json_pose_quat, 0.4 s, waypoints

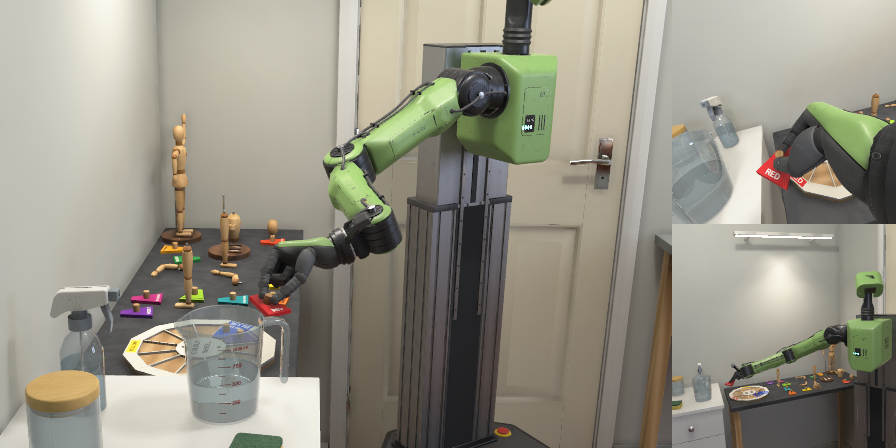R 330 -776 169, 26 -71 -66, -84 -50 21, 2, tips 15 33 124, 16 56 125, 7 45 63, -10 43 56. Base. Camera 1508 -1373 651, -82 51 -26, 52 86 2
{"arm": {"position": [0.330, -0.776, 0.169], "rotation": [0.282, 0.812, -0.413, 0.301], "gripper": 0.002, "thumb": [0.015, 0.033, 0.124], "index": [0.016, 0.056, 0.125], "middle": [0.007, 0.045, 0.063], "ring": [-0.010, 0.043, 0.056]}, "base": [0.000, 0.000, 0.000]}

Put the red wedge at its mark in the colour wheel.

{"arm": {"position": [0.241, -0.818, 0.091], "rotation": [0.276, 0.731, -0.564, 0.268], "gripper": 0.000, "thumb": [0.017, 0.047, 0.120], "index": [0.018, 0.044, 0.121]}}
